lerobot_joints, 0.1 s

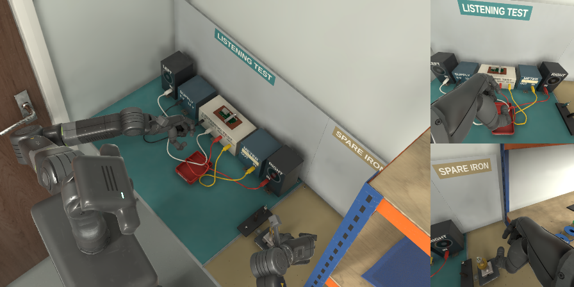R joints 46 46 -61 120 19 -69 113, 496 -116 1004, 32 56 -77, 87 -50 0, 11, tips 17 29 106, 18 65 108, 6 44 75, -10 40 66, -22 39 59. L joints -18 54 9 125 41 -49 71, 413 326 973, 33 -55 -77, -86 -51 -1, 16, tips 17 -25 106, 17 -69 108, 6 -44 74, -10 -40 66, -21 -39 60. Torso joints 378. Base. Camera -63 -465 2311, 34 46 -82, 85 -53 5
{"right_j1.pos": 46.4, "right_j2.pos": 45.7, "right_j3.pos": -60.8, "right_j4.pos": 120.3, "right_j5.pos": 19.2, "right_j6.pos": -69.4, "right_j7.pos": 112.6, "right_grip.pos": 11, "right_thumb_x.pos": 17.2, "right_thumb_y.pos": 28.8, "right_thumb_z.pos": 106.1, "right_index_x.pos": 17.7, "right_index_y.pos": 65.3, "right_index_z.pos": 108.1, "right_middle_x.pos": 6.0, "right_middle_y.pos": 43.8, "right_middle_z.pos": 74.6, "right_ring_x.pos": -9.9, "right_ring_y.pos": 40.2, "right_ring_z.pos": 66.0, "right_little_x.pos": -21.7, "right_little_y.pos": 39.4, "right_little_z.pos": 59.3, "left_j1.pos": -18.0, "left_j2.pos": 54.0, "left_j3.pos": 9.5, "left_j4.pos": 124.7, "left_j5.pos": 41.5, "left_j6.pos": -48.9, "left_j7.pos": 71.2, "left_grip.pos": 17, "left_thumb_x.pos": 17.2, "left_thumb_y.pos": -25.0, "left_thumb_z.pos": 106.4, "left_index_x.pos": 17.3, "left_index_y.pos": -68.7, "left_index_z.pos": 107.9, "left_middle_x.pos": 6.2, "left_middle_y.pos": -43.6, "left_middle_z.pos": 74.2, "left_ring_x.pos": -9.7, "left_ring_y.pos": -40.4, "left_ring_z.pos": 65.5, "left_little_x.pos": -21.5, "left_little_y.pos": -38.9, "left_little_z.pos": 59.5, "t1.pos": 378.0, "forward.pos": 0.0, "left.pos": 0.0, "turn_left.pos": 0.0}

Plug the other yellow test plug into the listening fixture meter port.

{"done": true}
